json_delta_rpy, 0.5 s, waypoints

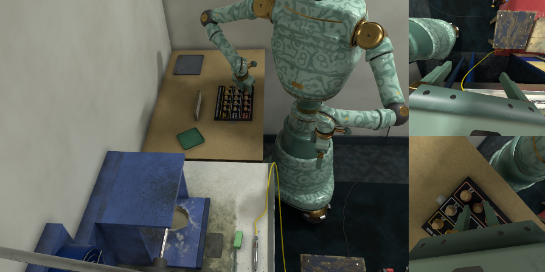R 147 -286 38, -29 -1 -96, -2 100 -1, 31. L 415 262 139, -1 0 -100, 93 37 0, 110. Base. Camera 1426 642 1358, -49 -49 -72, -63 77 -10

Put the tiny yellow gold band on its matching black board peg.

{"right": {"position": {"x": 6.1, "y": -65.8, "z": 45.3}, "rotation": {"roll": -1.8, "pitch": -6.1, "yaw": -28.1}}, "left": {"position": {"x": -0.2, "y": 0.1, "z": 0.2}}, "base": {"forward": -0.1, "left": -0.2, "turn_left": 0.0}}
